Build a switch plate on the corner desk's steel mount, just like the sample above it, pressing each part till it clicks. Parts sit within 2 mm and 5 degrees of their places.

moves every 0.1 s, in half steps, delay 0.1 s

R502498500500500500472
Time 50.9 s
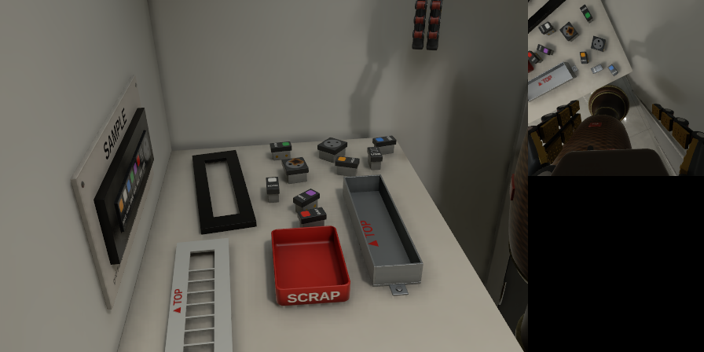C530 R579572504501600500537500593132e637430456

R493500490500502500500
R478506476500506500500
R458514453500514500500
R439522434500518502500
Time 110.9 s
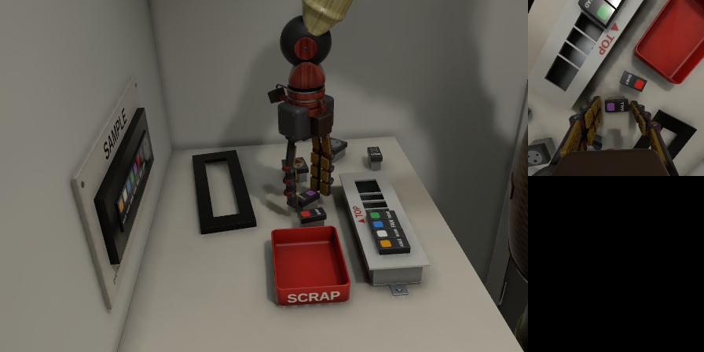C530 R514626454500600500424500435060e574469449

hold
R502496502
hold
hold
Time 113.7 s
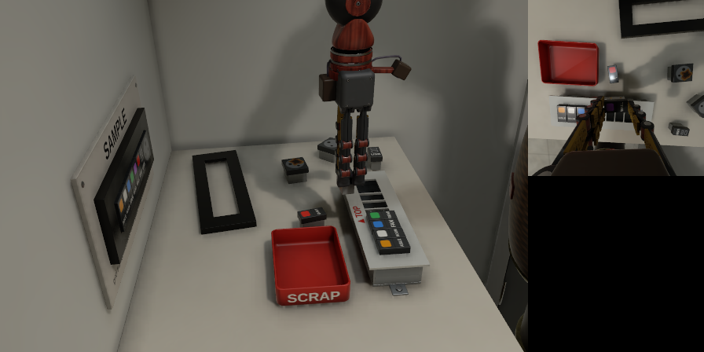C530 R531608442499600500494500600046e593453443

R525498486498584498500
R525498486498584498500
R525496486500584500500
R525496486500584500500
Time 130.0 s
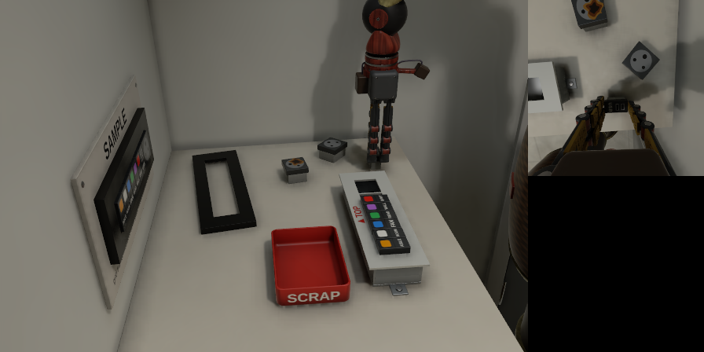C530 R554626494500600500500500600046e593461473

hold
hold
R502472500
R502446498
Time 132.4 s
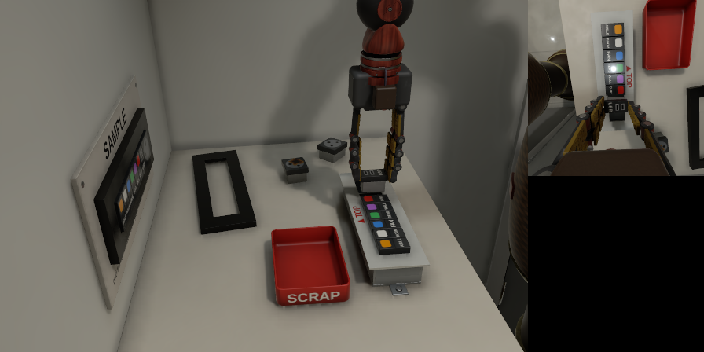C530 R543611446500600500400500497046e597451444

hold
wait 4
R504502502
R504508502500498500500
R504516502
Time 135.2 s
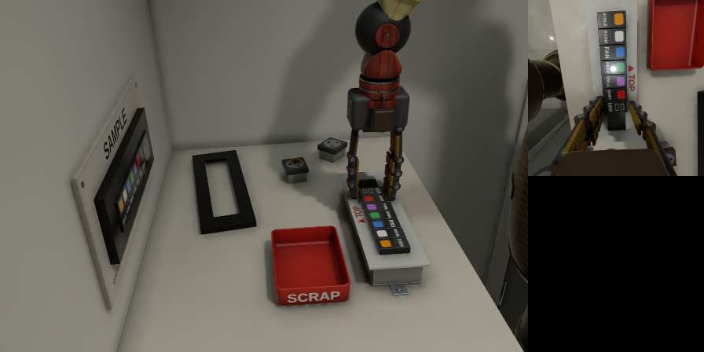C530 R543620446500600500400500497053e591457444

hold
R502494502
R502476502
R501456508500502500500
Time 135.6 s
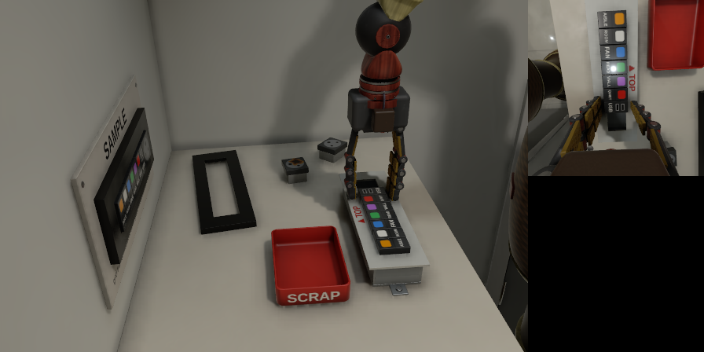C530 R543620446500600500400500497060e591457444

R497450538500514500500
R489458573500526500500
R484476604500536500500
R481488618500540500500
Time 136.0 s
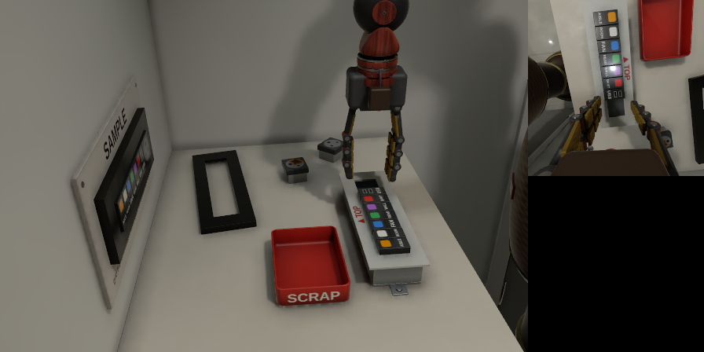C530 R542612453500600500400500505060e596452448

R483496622500544500500
R481496622502544500500
R483498622502544500500
R481498622502544500500
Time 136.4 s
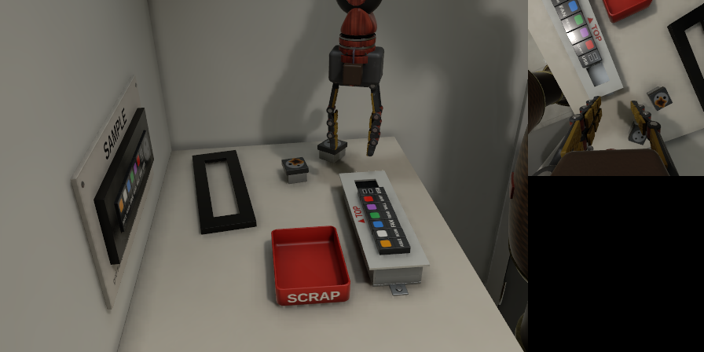C530 R538611477500600499406500534060e594454460

R484502613502540500500
R485508601502536500500
R489526573502526500500
R493540547502516502500
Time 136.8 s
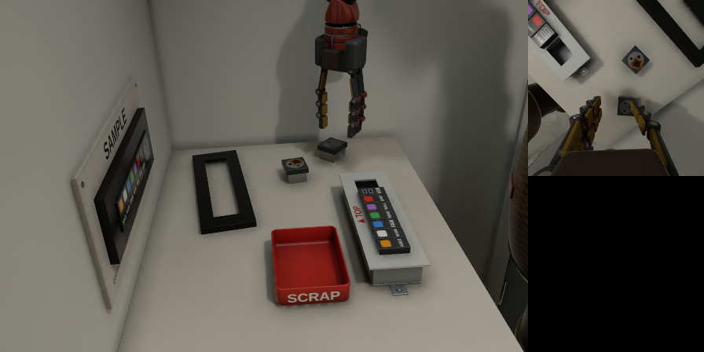C530 R534612499500600499419501559060e591458472

R499544520502508502500
R500534506
R502518498
hold
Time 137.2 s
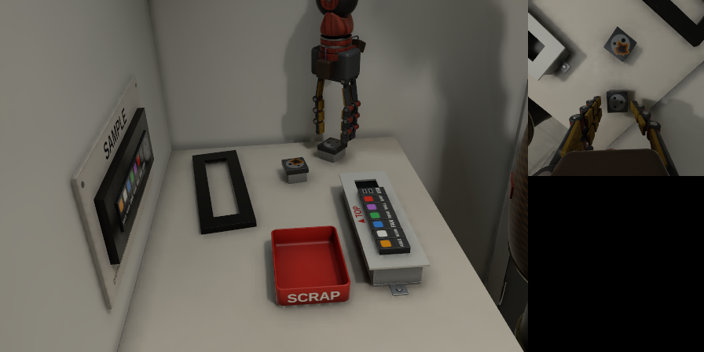C530 R533620506500600499424500565060e587464477

hold
hold
hold
R498508504
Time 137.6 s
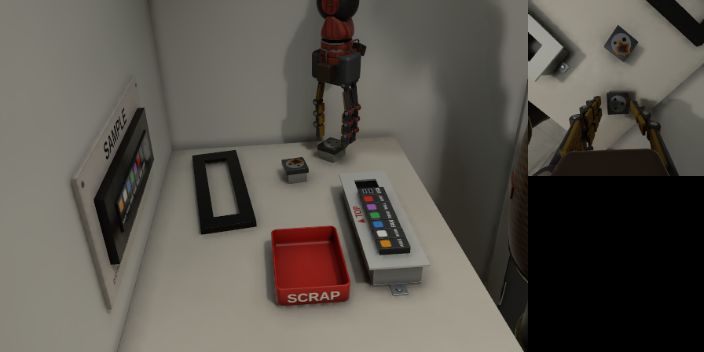C530 R533621505500600500424500565060e587465477

R498516506
R500520506
R502516502500502500500
R502508500
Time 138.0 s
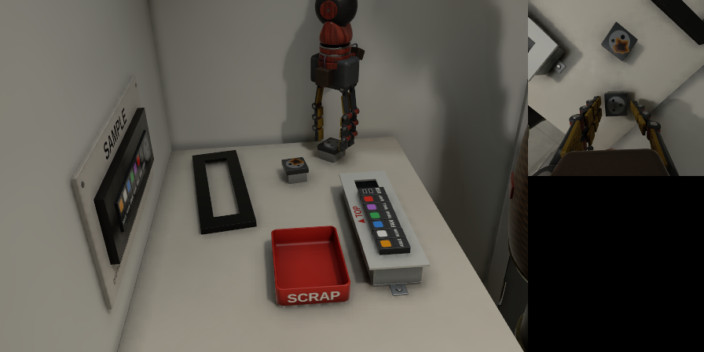C530 R532624506500600500424500565060e585467478

R502500500502500500500
hold
R502496500500500500472
hold
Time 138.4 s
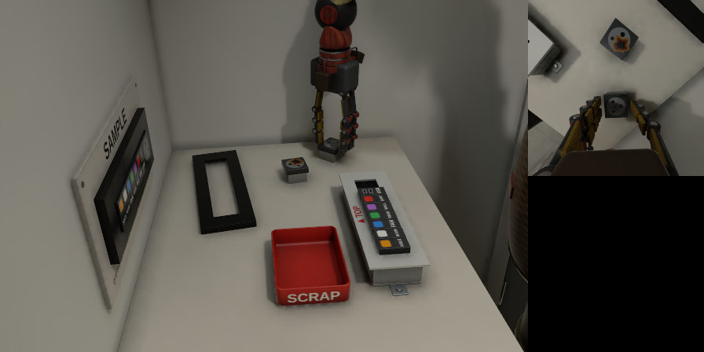C530 R533626506500600501424500565060e584468478

hold
R502498500
hold
hold
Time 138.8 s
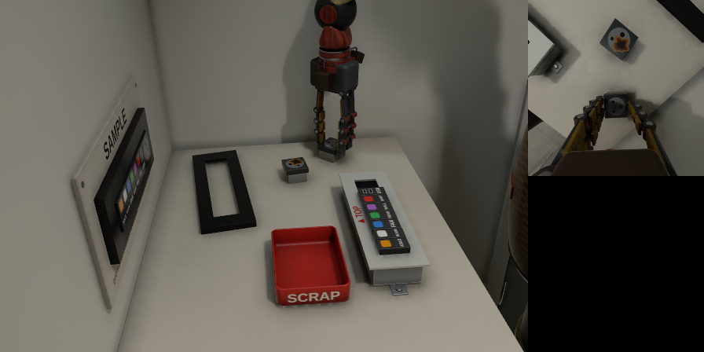C530 R532626506500600500425500566047e584468478

hold
hold
hold
hold
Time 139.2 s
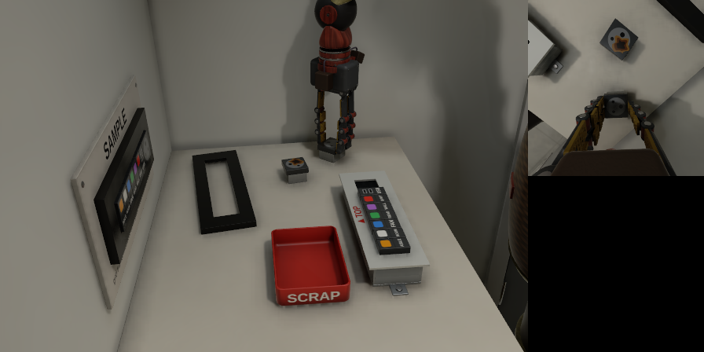C530 R532626506500600500425500566046e584468478

R502474500
R502448498
R501422492500496500500
R508416477500490500500
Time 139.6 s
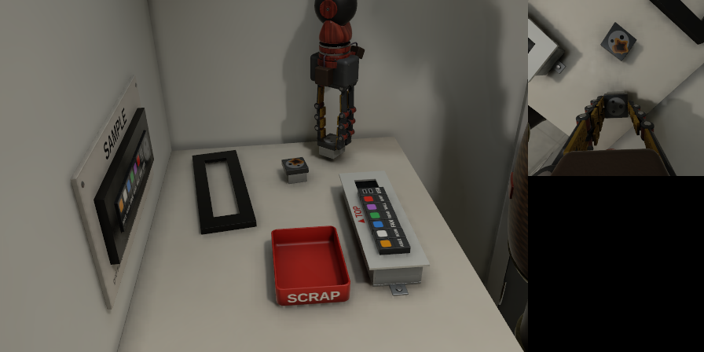C530 R532621506500600500425500566046e587465477

R514432445500476500500
R521456410500462500500
R525482384500452498500
R525492374500446498500
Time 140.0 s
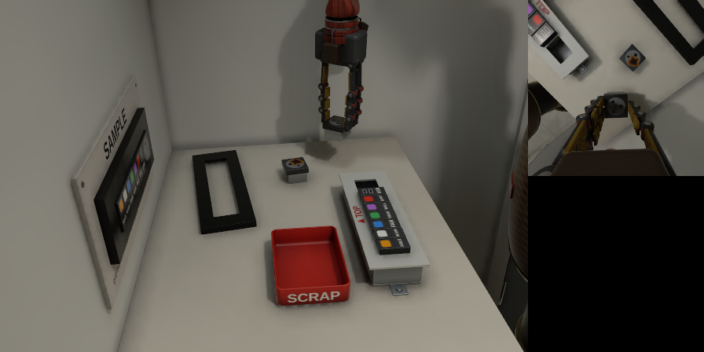C530 R535608496499600501415499553046e594455469

R529500372498446498500
R527500376498446500500
R526500388498452500500
R523502406498458500500
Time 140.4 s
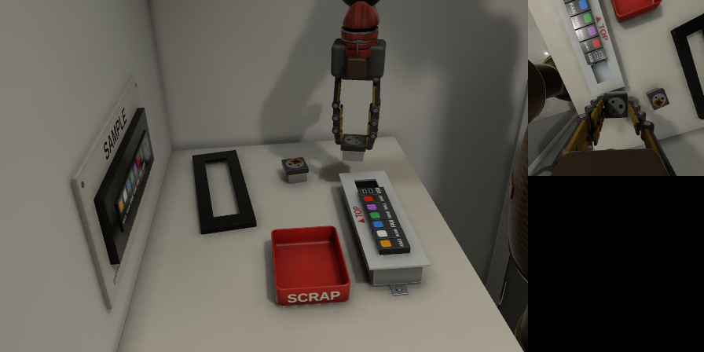C530 R539608470500600502402500519046e598451456

R517510437496472500500
R509516465496484500500
R503514488
hold
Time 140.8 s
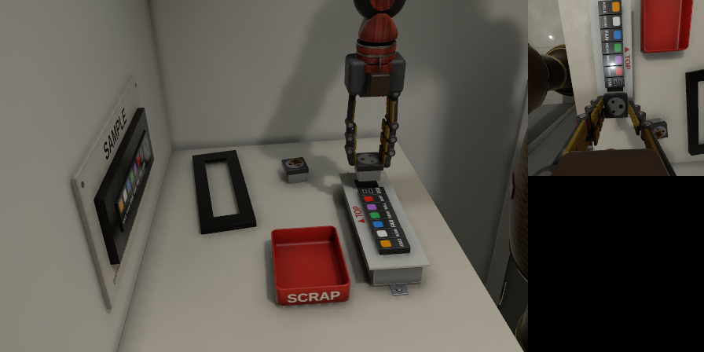C530 R542610456500600501400500497046e598451449

R502496500500500500500
hold
hold
hold
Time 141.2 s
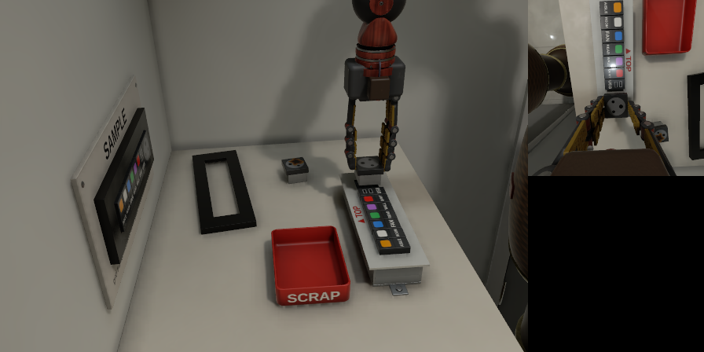C530 R542611455500600501400500496046e598451449

hold
hold
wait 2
R504502500
R504508500
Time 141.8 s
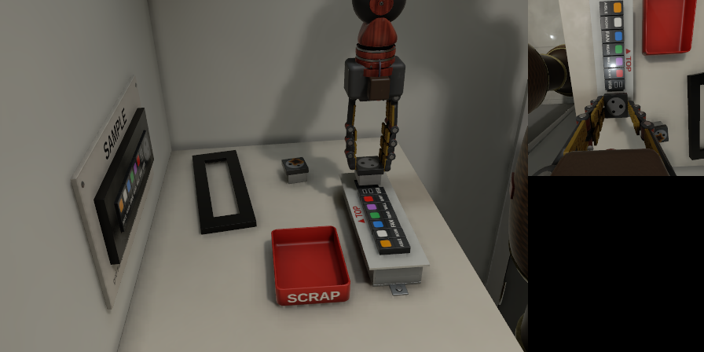C530 R542611455500600501400500497046e598451449

R504516500
R504522502
R504524502
R502524502
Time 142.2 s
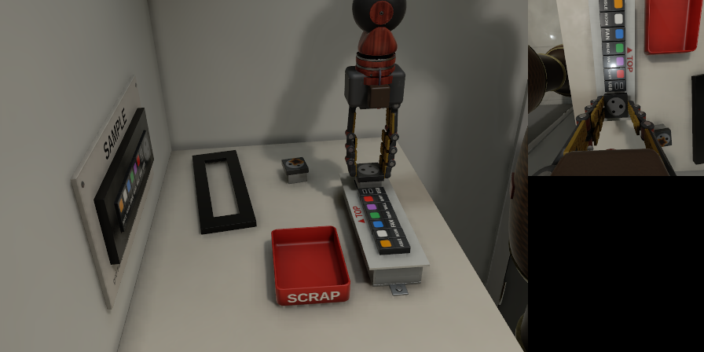C530 R543615455500600501400500497046e595453449

R502526502
R502526500
R504524500
R502522500
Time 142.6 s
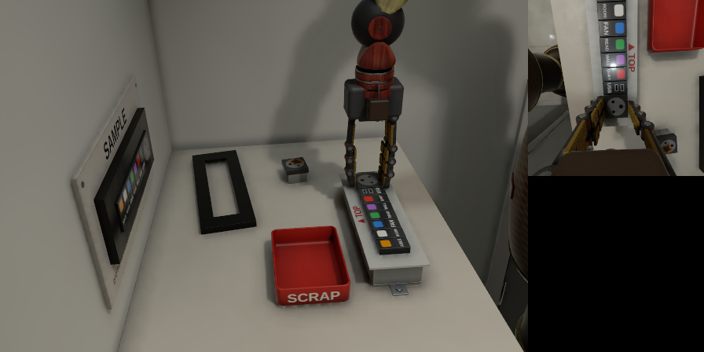C530 R542620455500600501400500497046e591457450

R504522502
hold
hold
R502508500
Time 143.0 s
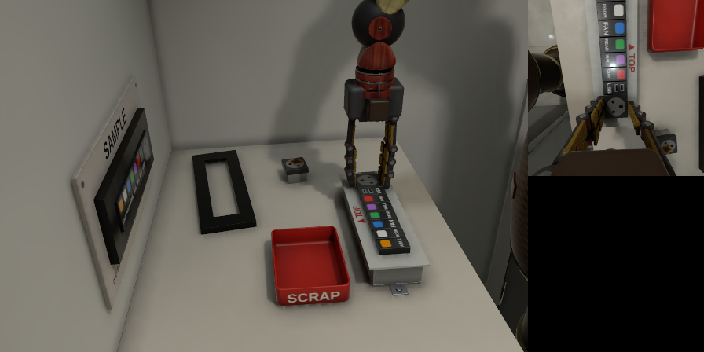C530 R542620455500600500400500497046e590458450

R502496500
hold
R502496500500500500514
hold
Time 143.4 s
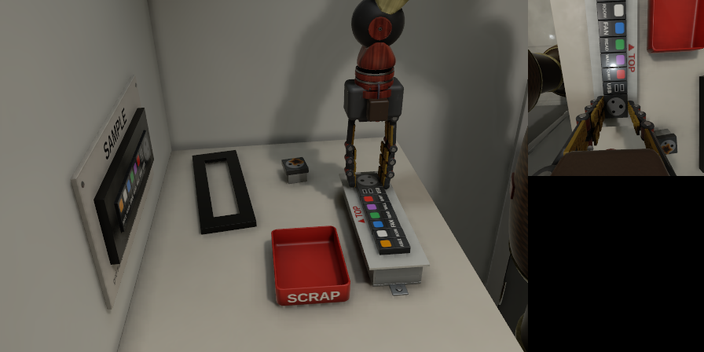C530 R542620455500600500400500497046e591457450

hold
R502498502
hold
R504496502
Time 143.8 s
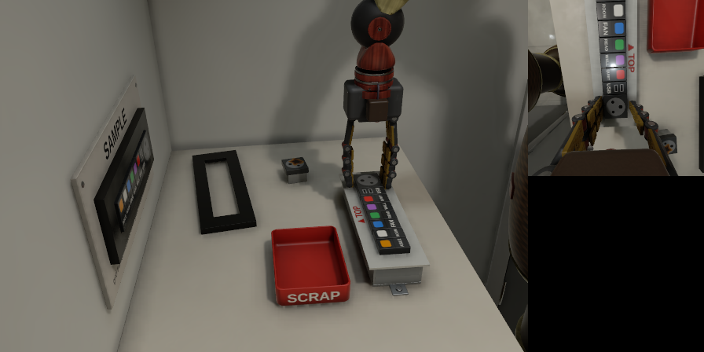C530 R542620455500600501400500497059e591457450

R504492500
R502476500
R494460502500498500540
R465452513500496502540
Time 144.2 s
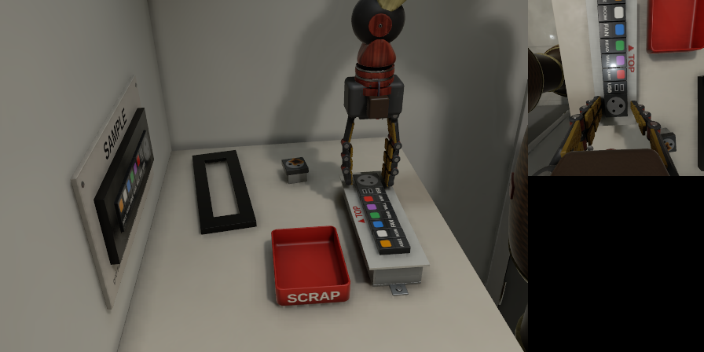C530 R542617455500600501400500496060e592456449

R433460521500496500540
R404476529500496500540
R392490534500494500540
R388496534500494500540
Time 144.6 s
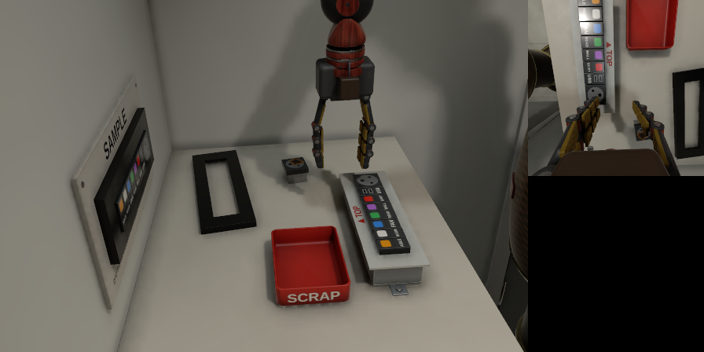C530 R528611460500600501400500493071e590455451

R388494534500494500540
R390496534500494502533
R390496534500492502500
R388496534500492502500
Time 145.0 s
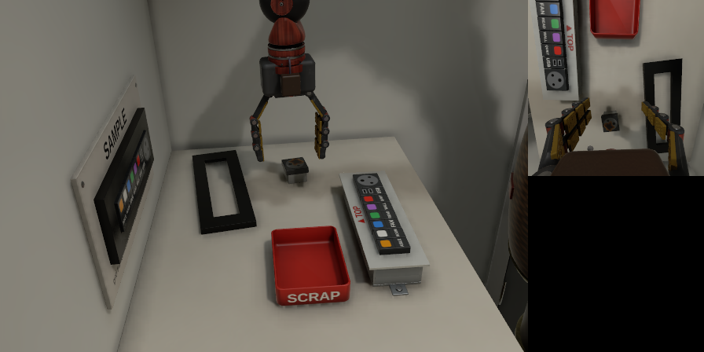C530 R504611467501600500401501489105e578464454

R388494534500494504500
R392498534500494504500
R400500532
R420512526500496502500
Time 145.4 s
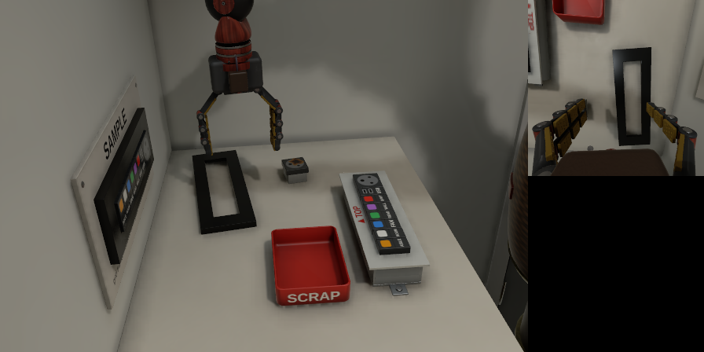C530 R482611474501600500401501484116e566476458

R441524518500496502500
R471532510
R488528505
R502516500
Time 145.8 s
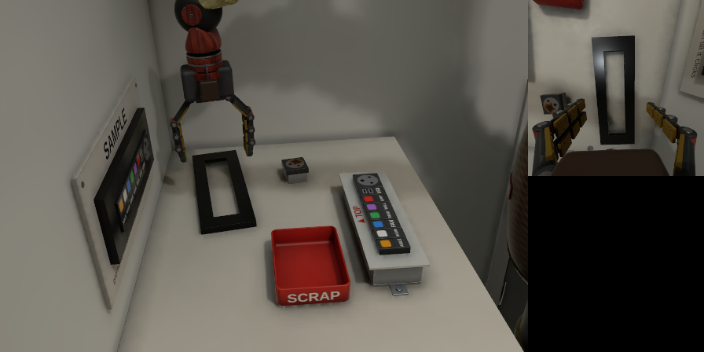C530 R471617477501600500402501482116e557488460

hold
hold
hold
hold
hold
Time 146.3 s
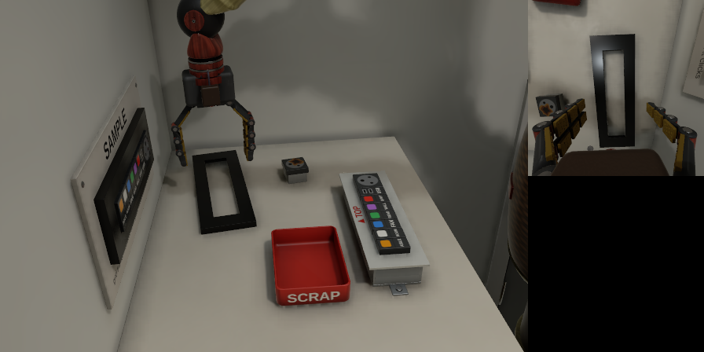C530 R471619477500600500402500482116e557489460

hold
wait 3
R506516502
R508536501
R508554501
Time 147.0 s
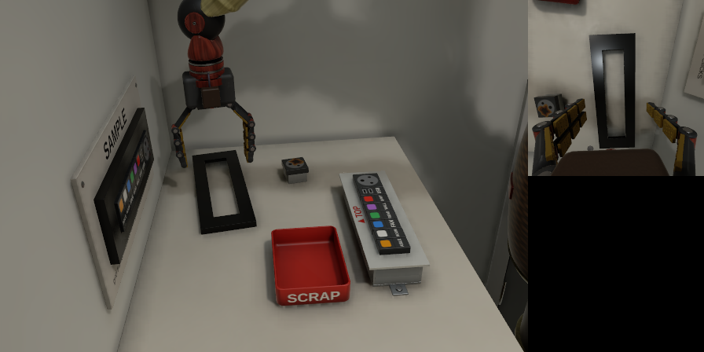C530 R471621477501600500402501482116e557489460

R502554502500500502500
R504548500
R502536500
R502518500
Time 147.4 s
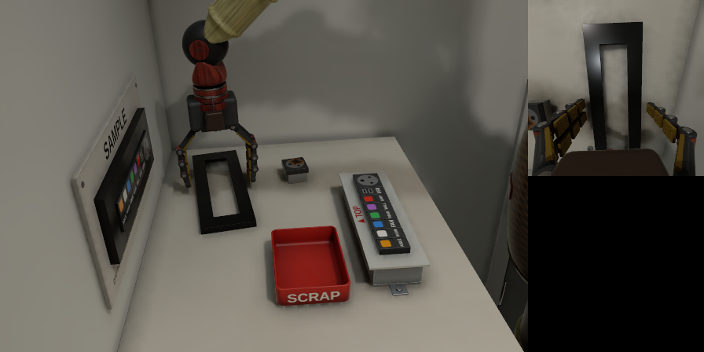C530 R471632477500600500402500482116e554496461

hold
hold
R504496502500500500471
hold
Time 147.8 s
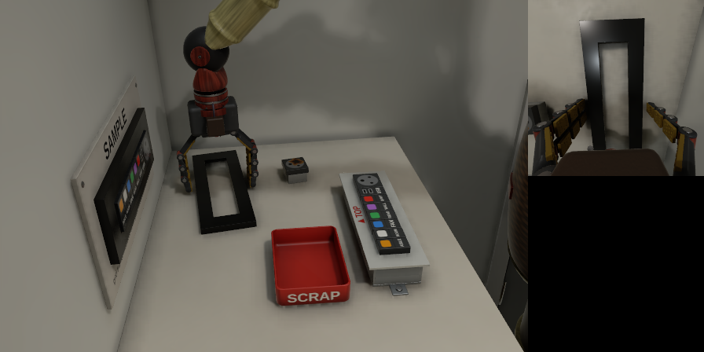C530 R471634477500600500402500482116e553498461

hold
hold
hold
hold
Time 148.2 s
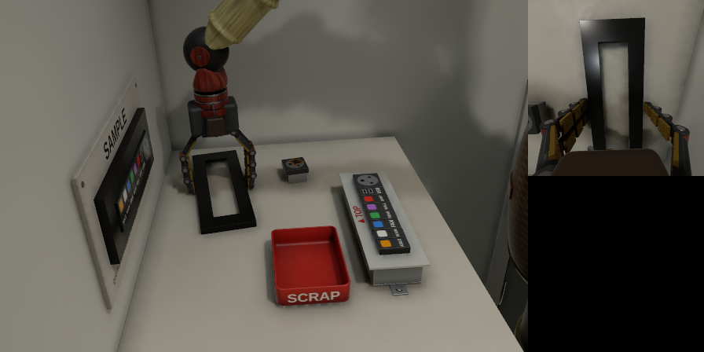C530 R471634477500600500402500482104e553498461

hold
hold
hold
hold
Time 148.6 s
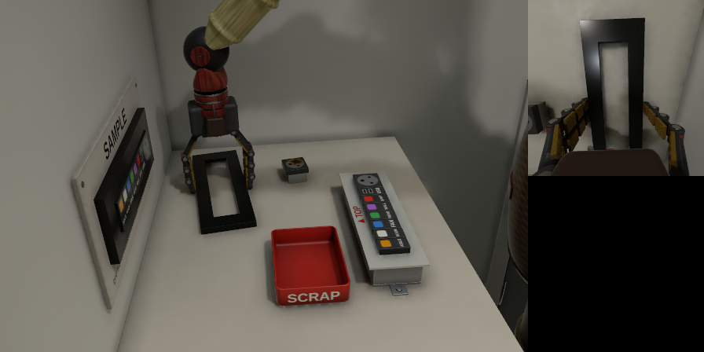C530 R471634477500600500402500482101e553498461

hold
hold
R502474500
R504452500
R504422500
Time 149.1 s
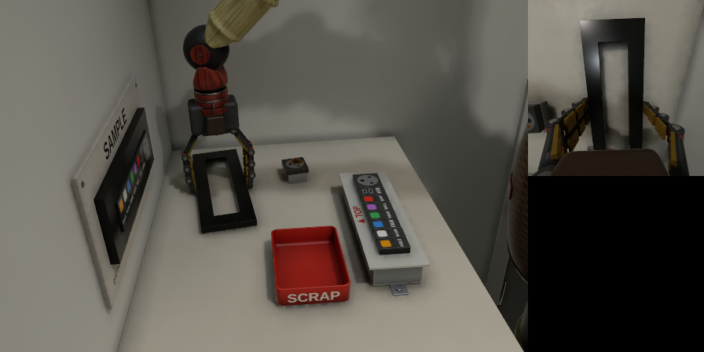C530 R471632477500600500402500482101e554497461

R516414495
R541426479500502500500
R571452461500504500500
R594478445500506500500
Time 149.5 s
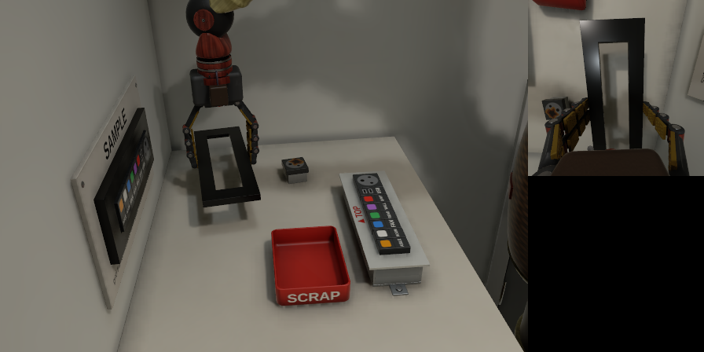C530 R476617474499600501401500483101e559485459

R602486440500506498500
R608496438498506496500
R608498438498506498500
R610498438500506498500
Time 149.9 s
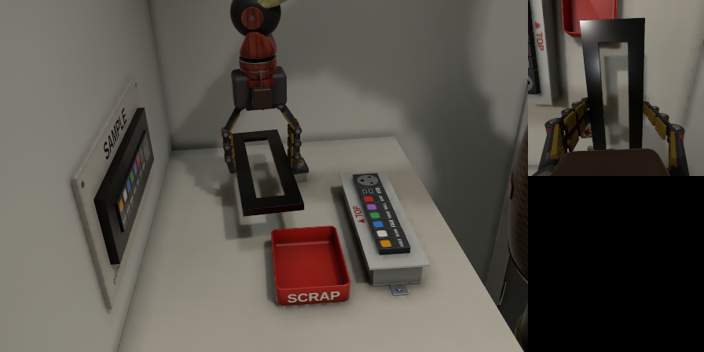C530 R497615461499600501401499487101e570472453

R610496438500506498500
R608496438500506498500
R608498438498506498500
R608498440498504498500
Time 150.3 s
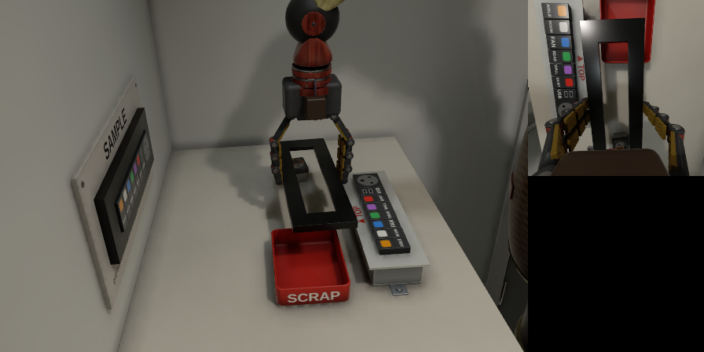C530 R518615448499600501400499492101e581462446

R604498442498504498500
R592500447500504498500
R577502456500504498500
R552510470
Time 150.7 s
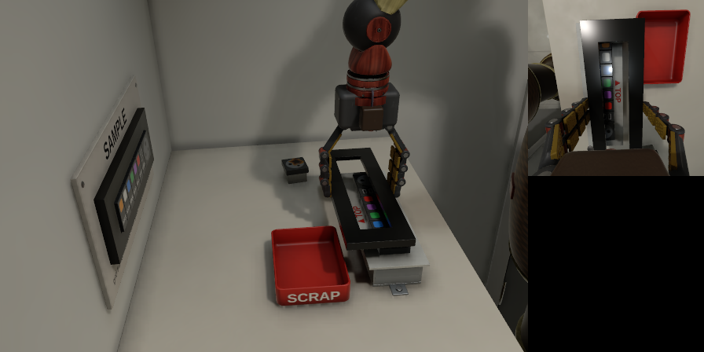C530 R538616437499600501400499495101e591456440

R531516484498502498500
hold
R504502500
hold
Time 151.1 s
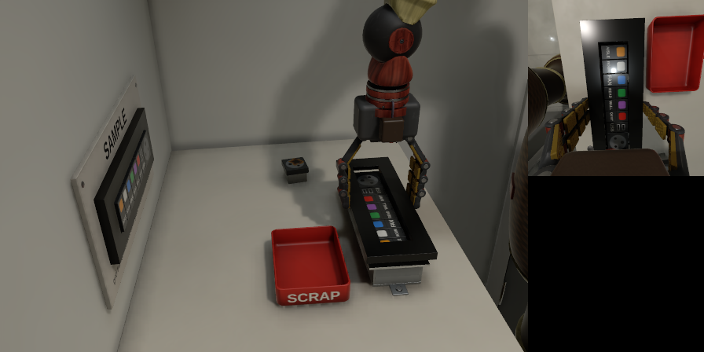C530 R543619434500600501400500496101e593456438

hold
hold
hold
hold
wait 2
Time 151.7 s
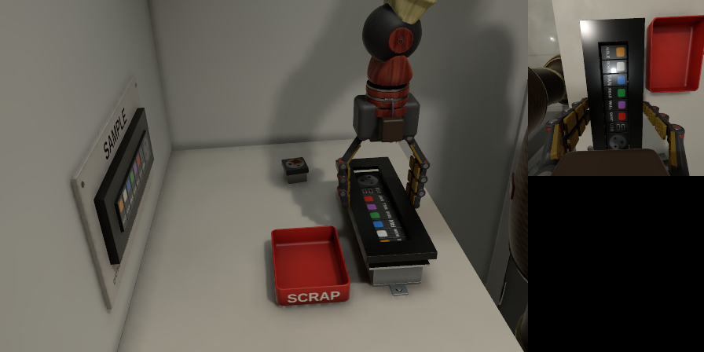C530 R543619434500600501400500496101e593456438

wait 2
R502500502
R502504502
R504508500
R502508500
R504504500
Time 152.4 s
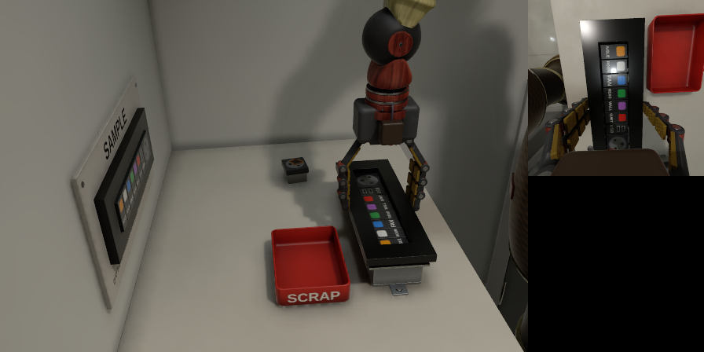C530 R543620433500600501400500496101e592457437

R504500502
R502498502
hold
R500498502
R500498500
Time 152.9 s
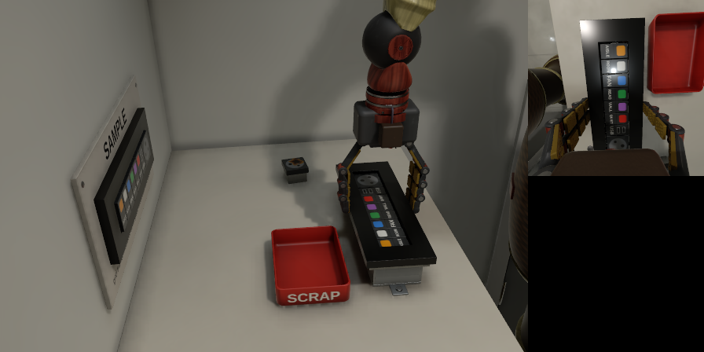C530 R543621434500600501400500496101e591458437

R502502500
R504506500
R504510502
R502512502
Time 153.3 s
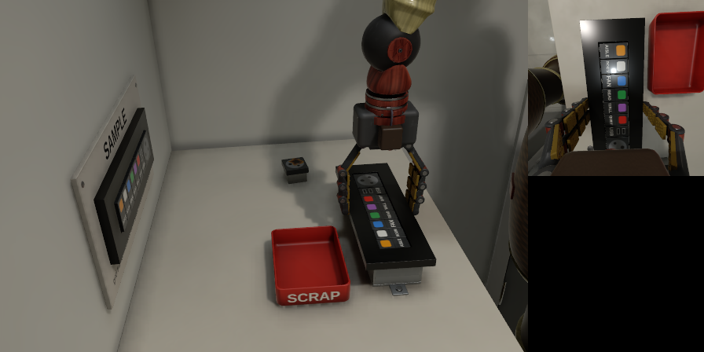C530 R543622433500600501400500496101e590459437

R502516502
R502522502
hold
R502522502
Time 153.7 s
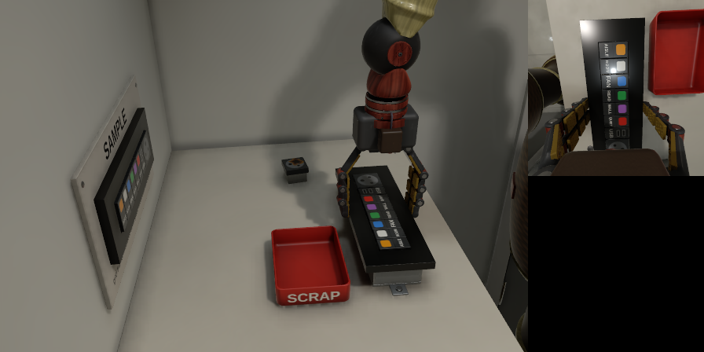C530 R543623433500600501400500496101e589460437

hold
hold
R502508502
R502496502
